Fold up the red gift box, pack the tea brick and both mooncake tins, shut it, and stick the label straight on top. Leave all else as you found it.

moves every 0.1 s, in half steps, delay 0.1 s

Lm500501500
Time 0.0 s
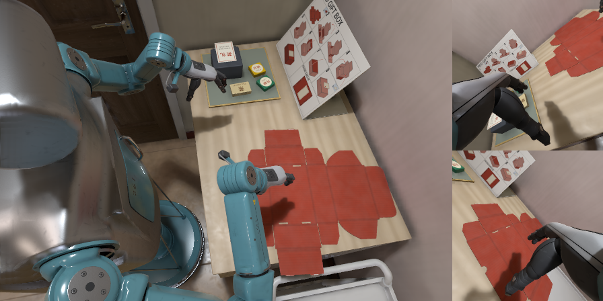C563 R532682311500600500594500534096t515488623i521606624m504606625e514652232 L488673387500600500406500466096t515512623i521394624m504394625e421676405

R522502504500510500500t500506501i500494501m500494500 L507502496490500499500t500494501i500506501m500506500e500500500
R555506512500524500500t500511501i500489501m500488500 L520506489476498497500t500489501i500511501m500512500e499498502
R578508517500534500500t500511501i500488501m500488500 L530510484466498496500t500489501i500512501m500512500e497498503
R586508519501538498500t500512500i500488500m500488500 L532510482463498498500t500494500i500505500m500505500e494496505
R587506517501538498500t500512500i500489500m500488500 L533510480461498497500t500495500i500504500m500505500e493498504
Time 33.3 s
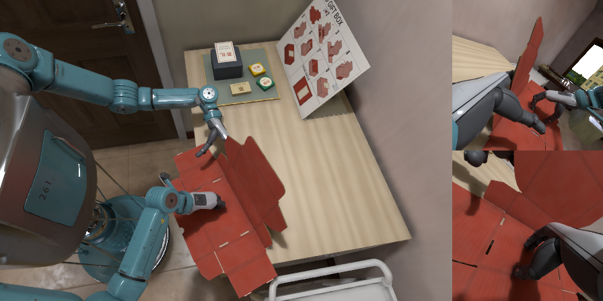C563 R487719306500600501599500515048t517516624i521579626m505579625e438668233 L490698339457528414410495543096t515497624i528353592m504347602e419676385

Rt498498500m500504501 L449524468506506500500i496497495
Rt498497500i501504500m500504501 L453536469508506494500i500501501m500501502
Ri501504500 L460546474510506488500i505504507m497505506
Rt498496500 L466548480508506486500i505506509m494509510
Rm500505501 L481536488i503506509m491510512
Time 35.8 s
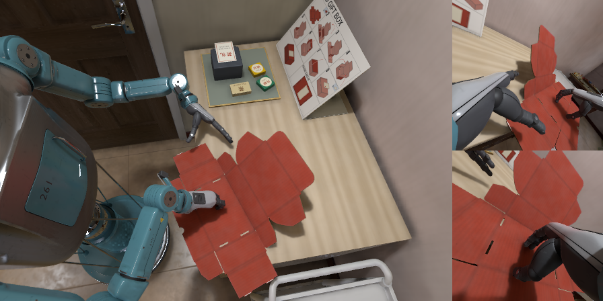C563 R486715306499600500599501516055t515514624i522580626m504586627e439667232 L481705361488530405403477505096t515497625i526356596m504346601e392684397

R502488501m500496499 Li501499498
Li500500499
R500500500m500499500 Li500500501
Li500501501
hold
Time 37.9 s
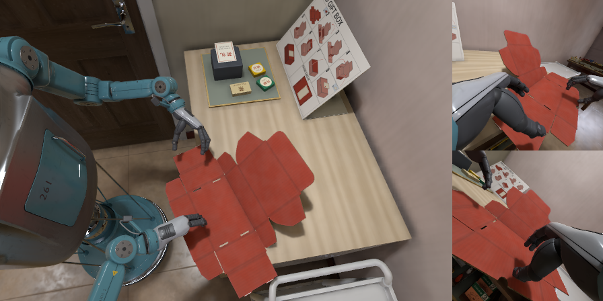C563 R476711288540589520583455534052t515513624i521580625m504581625e419666202 L473701350487561421401499515081t514501624i521405626m504406625e384685399

R474500455511484468500 L515500471528514477500
R475502457510486472500e449484460 L513500468528512477500
R484502475505490483500 L513500468528512477500
R495502490 L513500468527514479500
L515502469527514479500
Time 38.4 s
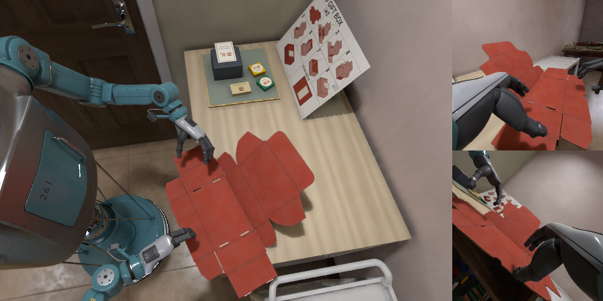C563 R471711279555577532567436538052t515513624i521580625m504581625e405663191 L476702343494580440405514529081t516502625i521405626m504406625e389685398

L513502468528514477500
L514502467528514477500
L519504464529512479500
L532510455531514486500
L545518445533514493500
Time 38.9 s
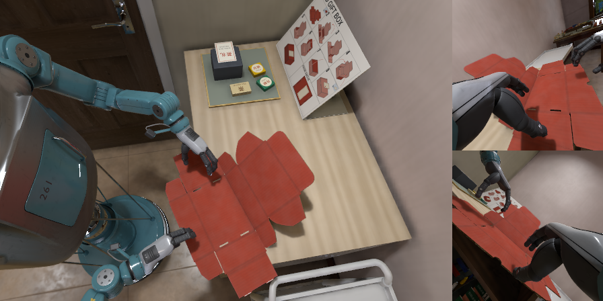C563 R471711279556577532567436538052t515513624i521580625m504581625e405663191 L481703335505593463414523545081t516502625i521405626m504406625e395685395

L560524436534514497500
L566528430535512502500
L569530427536512504500e603456434
L566528432534510506500e596448434
L543516460522506502500
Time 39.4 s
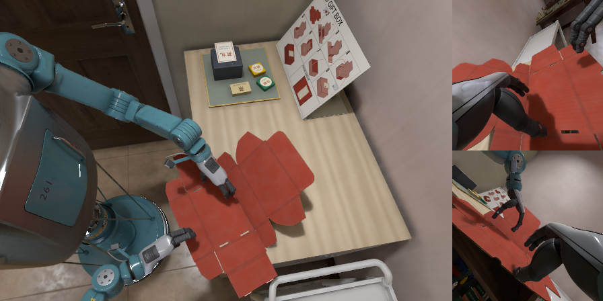C563 R471711279556577531567436538052t515513624i521580625m504581625e405663191 L497710318502600493420505560081t516502625i521405626m504406625e418679380

L515506486
hold
hold
hold
R500522500 L498520499499500502500
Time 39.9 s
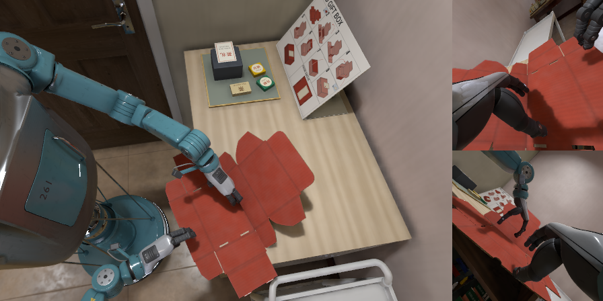C563 R471711279556577532567436538052t515513624i521580625m504581625e405663191 L500712315501600500421501562081t516502625i521405626m504406625e425674374

R501544502 L496536501
R510550507 L493540502
R521542512 L497530503502500501500
R534526518 L497524503
R539510522 L498522501501500502500
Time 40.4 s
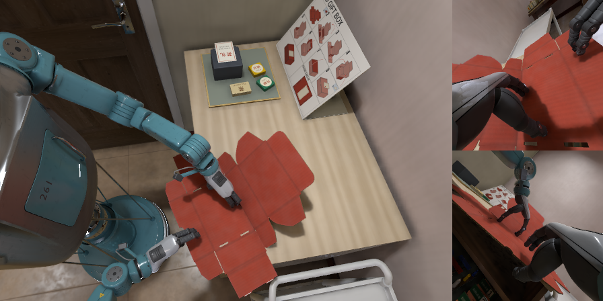C563 R474720281556577532567436538052t515513624i521580625m504581625e405668195 L500719316500600500421500562081t516502625i521405626m504406625e423676373

R529500515500500500500 L495528503
R513496506 L494536505t500499500m500498501
R510476503495500509500 L492536506
R515452506491500518500e542462483 L492536506503500505500m500496501
R524442511486500525500t500501500e564450487 Lt500497500
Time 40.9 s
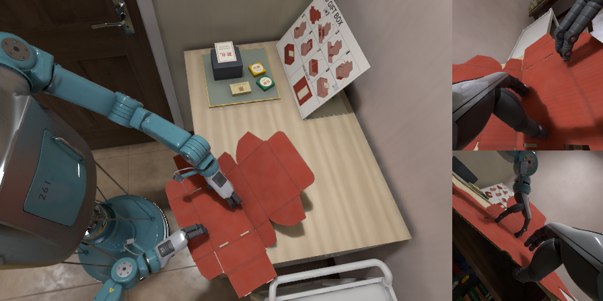C563 R479718284553579530569439539054t516511624i521580625m504581625e409669198 L500719315501600500421501562082t515503624i521405626m504407624e423675373

R533444516483500528500e575446499 Lm500496502
R542452521481500530500t499505500e583446516 Lt500496500i501499500m501495502
R548460527480498532500t499506500
R556472529483498530500t499507500 Lt500495501m501494502
R560484530484500527500 Lm500494502
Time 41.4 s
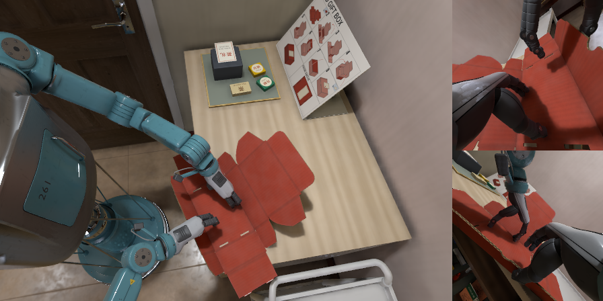C563 R487707288530594517581465547057t515509624i521580625m504581625e428656199 L500719315501600500421501562082t515503624i521405626m504407624e423676373

R562496531488500519500t500509500 Lt499495501
R562508531489500516500t500510500
R559520528492500512500t500511500 Lt499494501m500493502
R553528524495500511500t500511500 Li499500500
R535520514496500507500t500512500
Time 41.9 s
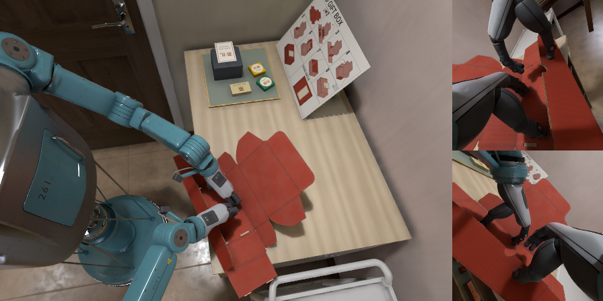C563 R500709295515599508585483549056t515510625i521580625m504581625e442650212 L500719315501600500421501562082t515503624i522405626m504407625e423676373

Lm500492502
R499494496501502496500t501514499 Lt500494501m501492502
R487484488505502491500t501515499 L494538505
R476480483507500490500t501514498e480500463
R470484481507500492500
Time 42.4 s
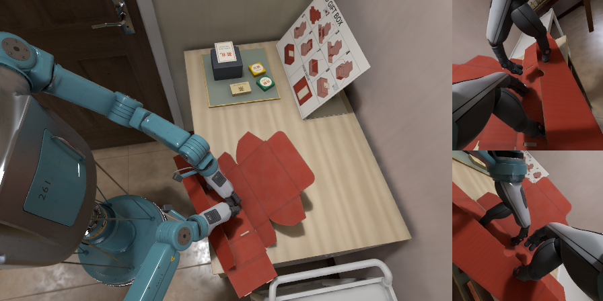C563 R500707294516598509585482549050t515516625i521580625m504581625e443650213 L500719315501600500421501562082t515502624i521405626m504406625e423676373

R468490480507500492500 Lm500491502
R466496480507500490500t500504499 Lt499493501
R464502479508500488500t500501500 Lm500491501
R464508479508502486500t500499500 Lm500490501
R465514477511502482500t500497501
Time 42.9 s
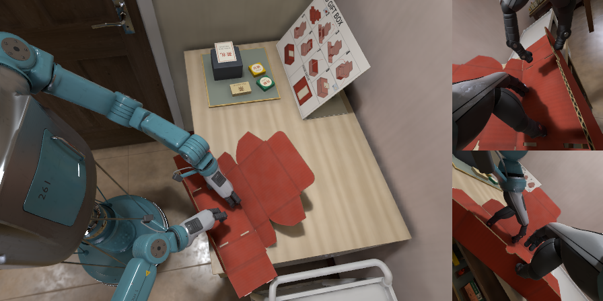C563 R490705290525596514583471548044t515521623i521580625m504581625e435652204 L500719315502600500421501562081t515502624i521405626m504406626e423676373

R468512480511500482500t501496501 L494536505
R481484486508498488500t500494501 L497524503
R495450496t500495500e501476482 L498510501
R504432499t500496500e516464488 L500494500501500504500m501491501
R502434499e517464492 L502476499499500502500t500499500
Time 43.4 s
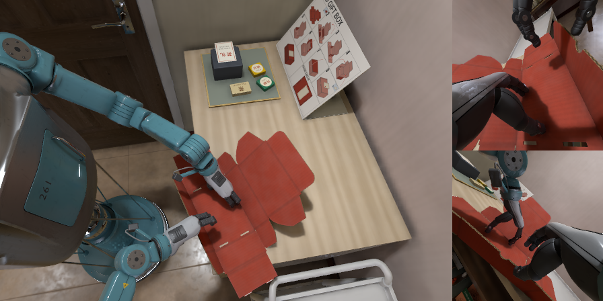C563 R485699287535591520579459546051t515515624i521580625m504581625e427654197 L499719316500600500421500562078t515497625i521405626m504403626e423676373

R500458500 L505454497t501504499m500498499
L503444497498502499500t501505499m500506499
R500500500 L502462499m499508499
L500486500500500500500
L500498500
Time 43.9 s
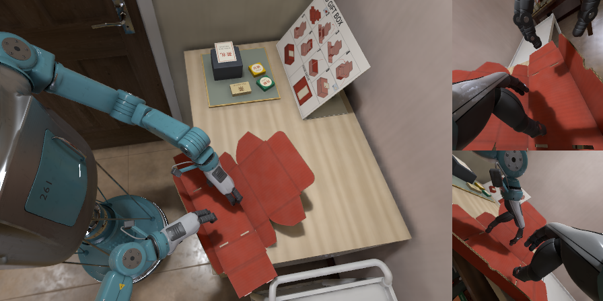C563 R485692287535591520579459546052t515514624i521580625m504581625e429649195 L500709315501600499422501562081t515500624i521405626m504403625e425674374

Lt500501500m500501500
hold
Le507492512
Le518478530
Le527464543
L500502500e530456546
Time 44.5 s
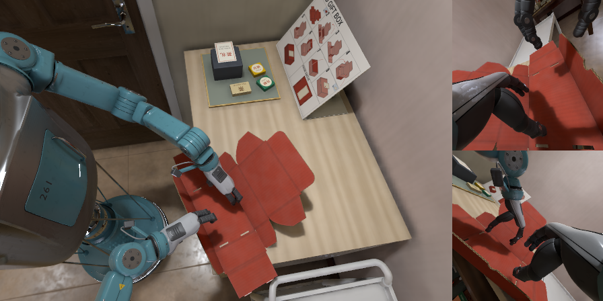C563 R485692287535591520579459546052t515514624i521580625m504581625e429649195 L500709315501600499422501562082t515501624i521405626m504405625e427672377

Le531454542
Le531450536
Le530448532
Le530444525
Le529444521
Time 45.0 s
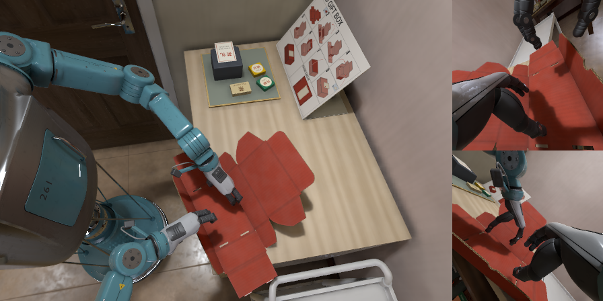C563 R485692287535591520579459546052t515514624i521580625m504581625e429649195 L500709315501600500421501562082t515501624i521405626m504405625e435659387

Le529442515
Le526442510
Le526440503
Le518452501
hold
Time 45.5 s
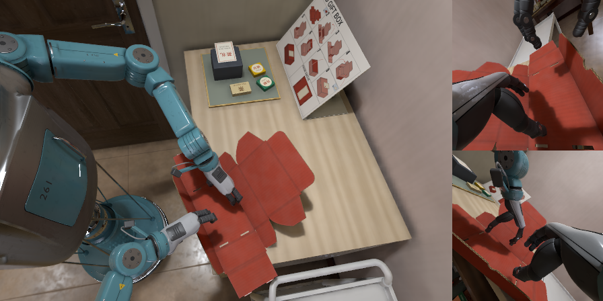C563 R485692287535591520579459546052t515514624i521580625m504581625e429649195 L500709315501600499421501562082t515501624i521405626m504405625e443644390

hold
hold
Rt500495500i500504500m500504500 L479490521488492499500t500495500i500504500m500504500
Rt500490500i500510500m500510500 L458480544474486495500t500490500i500509500m500510500
Rt500485500i500515500m500515500 L450474558469482493500t500488500i500511500m500512500
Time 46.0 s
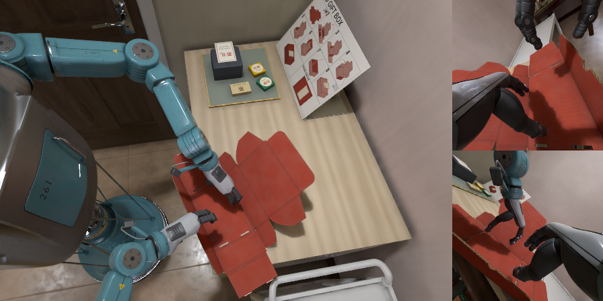C563 R485692286535591520579460546053t515513624i521581625m504581625e429649195 L499708316501600497420503560080t515501624i521405626m504405625e442642393

R504500501498502501500t500483500i500516500m500517500 L449472554466482494500t500488500i500511500m500512500
R532502497492502512500t500485499i500513500m500517500 L452474549468480495500t500499500i501500500m500501500
R559502497488502521500t500488499 L453478547470480495500t500492500i500504500m500502500
R574498497484500527500i500506499 L459488540471478498500t499500500i500502500m500503500
R574500495483502528500 L465494534473474500500t500496500i500504500m500505500
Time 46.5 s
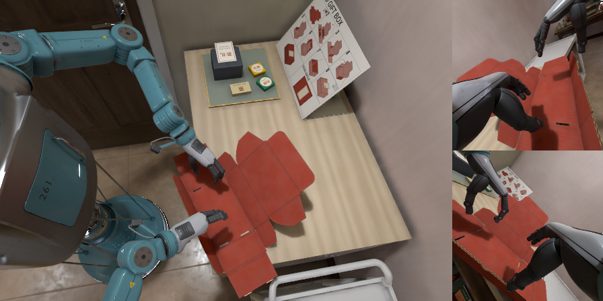C563 R491693286528595516582468547096t515491624i521603625m504605626e433646198 L486701329510595470412522542057t515489624i521416626m504417625e424649416

R574500495483502530500 L470498525474472503500t500498500m500501500
R570506495483502528500 L471502521476472503500t501487498i500508499m500503499
R553532497488500521500e537484546 L474504519476472503500t500499500i500502500m500501500e446528513
R532564499494500513500e518510537 L474504519476472503500i500501500
R513586498e504532528 L472504519476472503500
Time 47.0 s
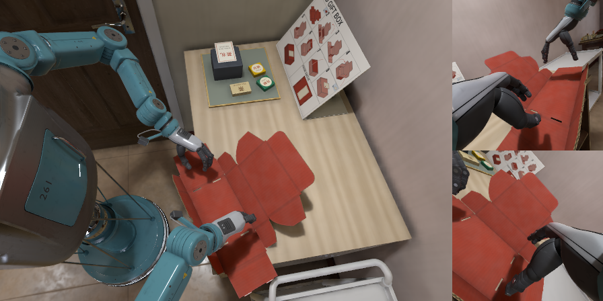C563 R508695284504600502587495548096t515488623i521604625m504606626e446637210 L479700335517586452405527514041t516479624i521424625m504422625e407657423

R504588499499502502500 L472504519476470505500
R498558499 L472504519476470505500
L474504519478472504500
R500500500501500498500 L472502517478472504500
L472502517476472503500
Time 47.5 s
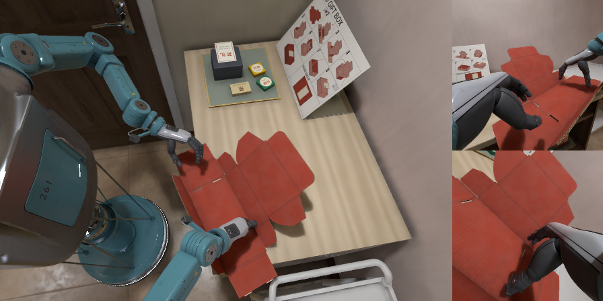C563 R509712284501600501588499548096t515488623i521604625m504606626e447644214 L472701340528575440404522483047t515484624i521422625m504422625e393664424

L472504517476470503500
L472504519476470503500
L472504517476472503500e449516489
L471508514478472504500e452516486
L463526500482478503500
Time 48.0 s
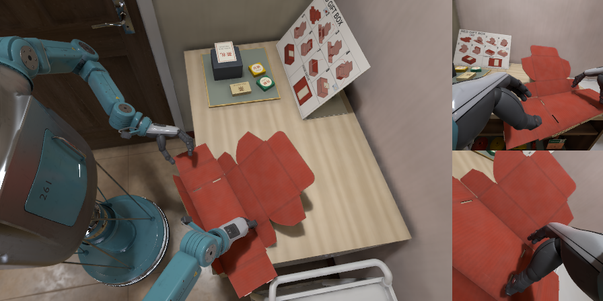C563 R509711284502600501588498548096t515488623i521604625m504606626e446644214 L465701345542563435412512455047t515484624i521422625m504422625e378669422

L458544486487484502500
L471536485
hold
hold
L500500500500500500500
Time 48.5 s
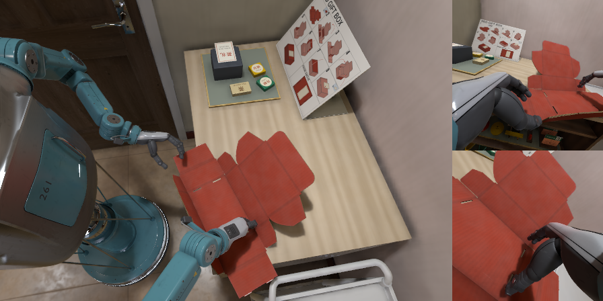C563 R509711284502600501588498548096t515488623i521604625m504606626e446644214 L458707343549557434418506444047t515484624i521422625m504422625e368674416

hold
hold
hold
hold
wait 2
R498520499
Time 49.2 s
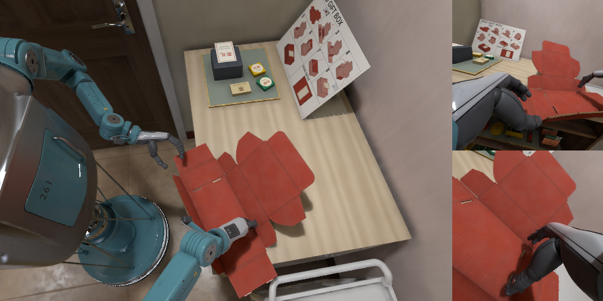C563 R509711284502600501588498548096t515488623i521604625m504606626e446644214 L458707343549557434418506444047t515484624i521422625m504422625e367674416

R498536499499500502500
R496538499
R498528499
R497524497498500501500
R496522499
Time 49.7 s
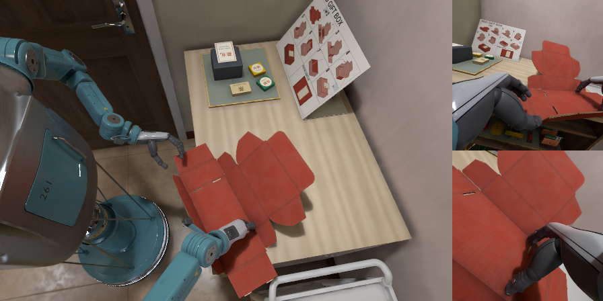C563 R509719283501600500588499548096t515488623i521604625m504606625e446647216 L458707343549557434418506444047t515484624i521422625m504422625e368674416

R496526499
R495532496499500504500
R495532496 L502502499
hold
Rm501501501
Rt501502501
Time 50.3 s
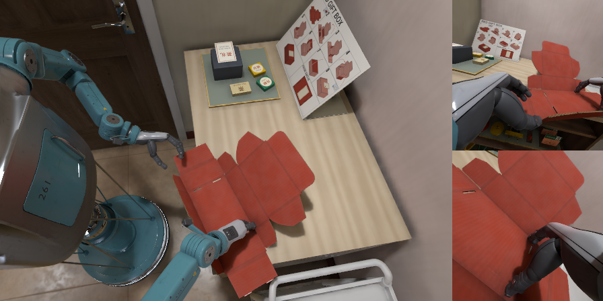C563 R509719284503600501588497548096t515486622i521604625m504605624e445649216 L458707343549557434418506444047t515484624i521422625m504422625e367674416

Rt501503501m501502502
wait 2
Rt501503501m501503502
Rt501504501 L502508494
R493532496 L497520482
R493532496m501504501 L495530476
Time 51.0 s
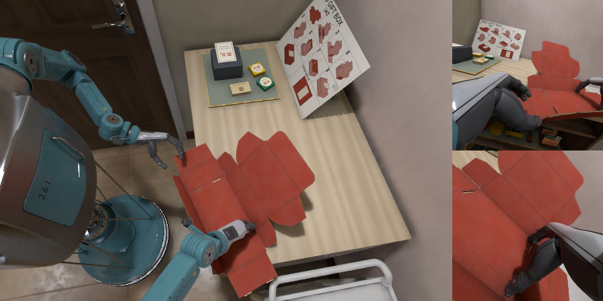C563 R509719284504600501588496548096t515487622i521604625m504605625e445649216 L457708343549557434418506444047t515484624i521422625m504422625e367674415

L500532479
Rt500504501 L509524482
Rt500505501 L518512480
Rm502504501 L526504476e526516483
Rt501506501 L528500477
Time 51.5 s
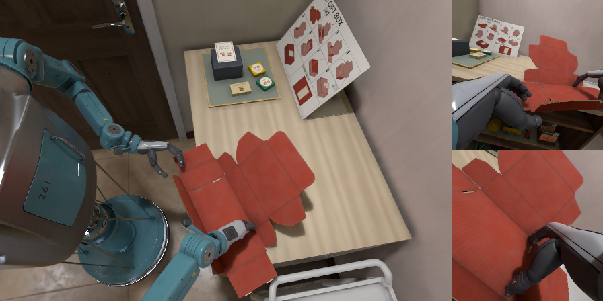C563 R509719284504600501588496548096t515487622i521604625m504606625e445649216 L458713337549557434418506444047t515484624i521422625m504422625e367679409

L528502477
L528502477
L533498487498500499500
L541490508493500496500
Rm501503500 L550486521490500493500
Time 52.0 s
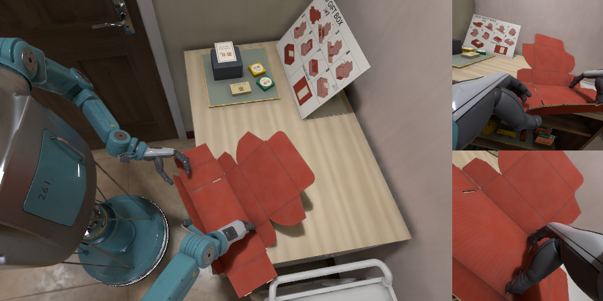C563 R509719283503600501588497548096t516489623i521604625m505607626e445649216 L464713331549557434418506444047t515484624i521422625m504422625e373683404

L555486520488500490500e524498505
Rm500503500 L557490506490500493500e530502496
Rt500504501 L557492492492502493500e536506485
Rm500502501 L553496476491506495500t502498500e539508482
L544500465495512496500
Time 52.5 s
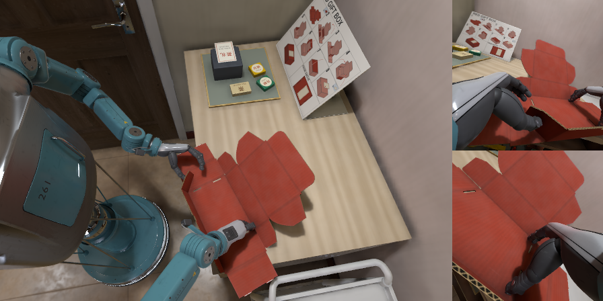C563 R509719283503600501588497548096t515488622i521604625m504607625e445649216 L477709333552547429418506444049t514486624i521422625m504422625e380683403

L536504456496518499500
L527506450498524499500
L518510447500528500500t502498500
L509514446502530501500
Rm501503501 L501518448503532503500t501500500
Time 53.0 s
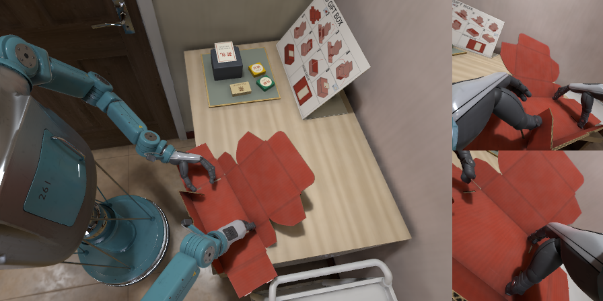C563 R509719284503600501588497548096t515488622i521604625m504606625e445649216 L484710321540544419409507459047t515484624i521422625m504422625e392683400

L492520450505532504500
L490518464506526502500
L497510482t500502500
L507500506
L517492526499496502500t499503500
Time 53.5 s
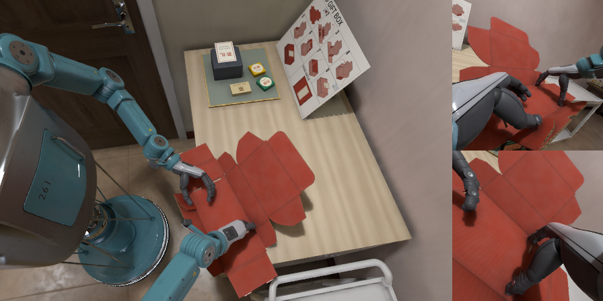C563 R509719284503600501588497548096t515488622i521604625m504606625e445649216 L481713311520547414402507481046t516483624i521422625m504422625e402679401

L517488542499488502500e490492520
L504488549498476499500t499502500e463506514
L493490552498470499500e440518505
L489490553496466499500e432522497
L489490553496466499500e433520493
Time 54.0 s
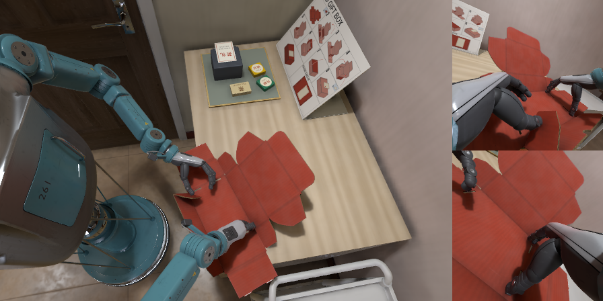C563 R509719284503600501588497548096t515488622i521604625m504607625e445649216 L483710321532546417406506467048t516485624i521422625m504422625e396679405

L489490553496466499500t499500500
L488492555498474499500
L487496559t500499500
L486496563
Rm501502502 L485496564500500500500
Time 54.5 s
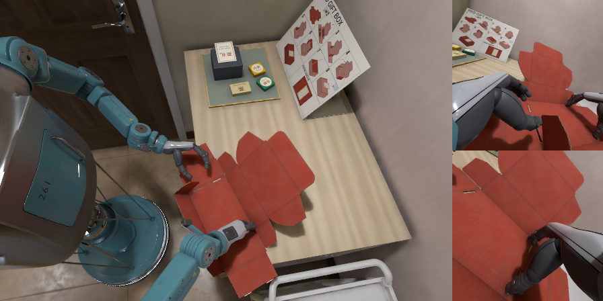C563 R509719284503600501588497548096t515488622i521604625m504607625e445649216 L479707336551544426416506446048t515485624i521422625m504422625e381682406

L487498550e479474536
L495500524
L503502505
hold
Rm501503500
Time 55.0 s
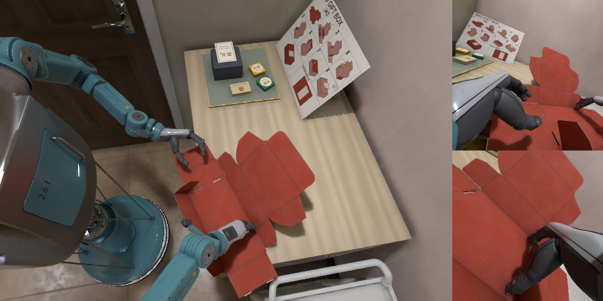C563 R509719284504600501588496548096t515488622i521604625m504606626e445649216 L476706346551544426416506446048t515485624i521422625m504422625e377677413

hold
hold
L506504502
L508504500
hold
hold
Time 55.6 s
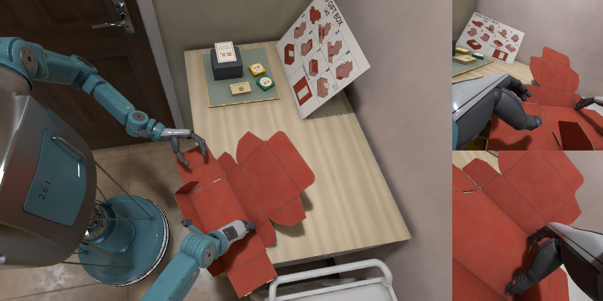C563 R509719284503600501588497548096t515488622i521604625m504607625e445649216 L477706346551544426416506446048t515485624i521422625m504422625e377677413

L504502501
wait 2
L506504502499498502500
Rm501502501 L515506506491490508500
L524508511483480514500
L532510513480474519500
L532510513481474522500
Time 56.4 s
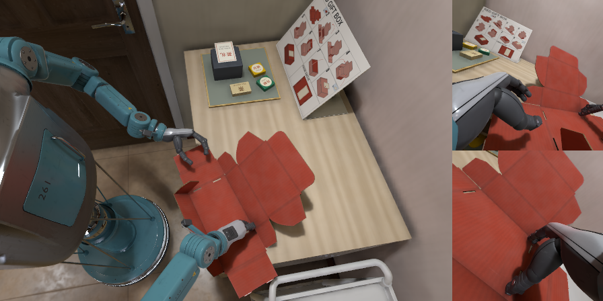C563 R509719284503600501588497548096t515488622i521604625m504607625e445649216 L480707347555542428422497438048t515485624i521422625m504422625e378678411

L532510513481474522500
L530512513480474519500
L530512513480474519500e523510480
L532512513482476520500
L545516517485480516500
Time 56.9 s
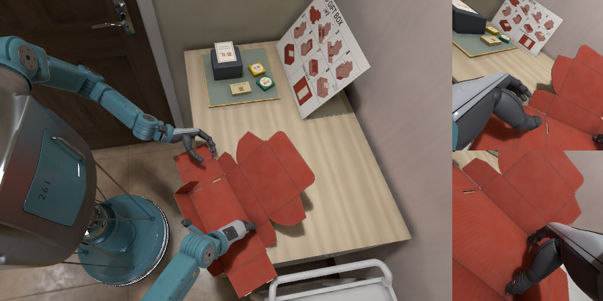C563 R509719284503600501588497548096t515488622i521604625m504607625e445649216 L487709351564540434441472425048t515485624i521422625m504422625e383681406

L558522521491486510500
L558522521494494505500
L549518517
L532512497
L519506478e520506483
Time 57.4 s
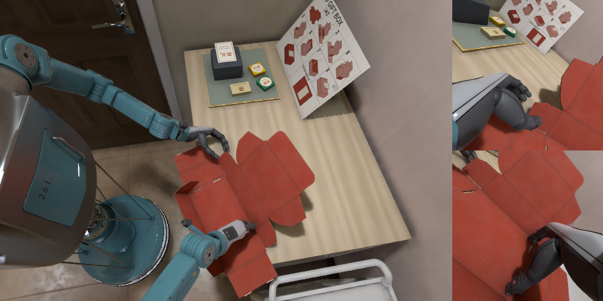C563 R509719284503600501588497548096t515488622i521604625m504607625e445649216 L500713355566540437449463423048t515485624i521422625m504422625e392682402

L510504467e514508479
L510502467e513508477
L510504467e512508474
L507500469e509508478
L491486472502502501500e498504493
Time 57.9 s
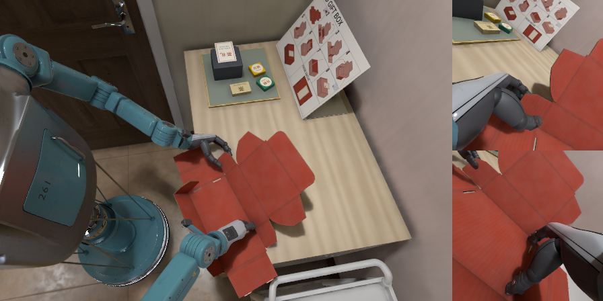C563 R509719284503600501588497548096t515488622i521604625m504607625e445649216 L501714347566540437449463422048t515485624i521422625m504422625e396684396

L476472476502506501500
L468468474500512500500
L472470467499516502500
L486476456499516502500
Rm501502500 L501482448500512500500
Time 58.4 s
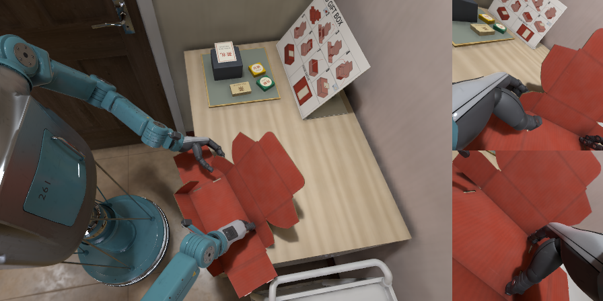C563 R509719284503600501588497548096t515488622i521604625m504607625e445649216 L494706339561541432443463427049t515485624i521420626m504421626e394684398

L516492444498508499500i501502500e527504472
L528502446e533504464
L538512455500498500500i501503500
L543522460500494500500
Rm501501502 L546530470500492500500
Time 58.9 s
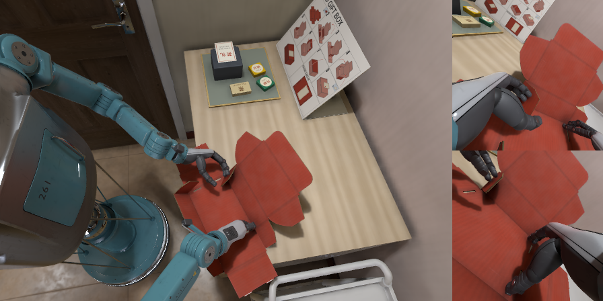C563 R509719284502600501588497548096t515488622i521604625m504607624e445649216 L499706326559540430440463429048t515485624i522422626m504421626e401685390

L546530478500490500500i499501499
L531522488i499499500
L511508497
L487498502499500502500
L469490506
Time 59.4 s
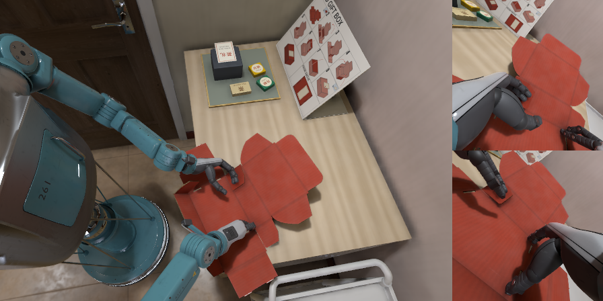C563 R509719284503600501588497548096t515488622i521604625m504607625e445649216 L505710322562540433444464426047t515485624i521422625m504422625e405686379

L466486517500504500500e477502537
L470486531500506500500e479496550
L476486541500506500500e480492555
L477486541499506502500
L478486539499506502500
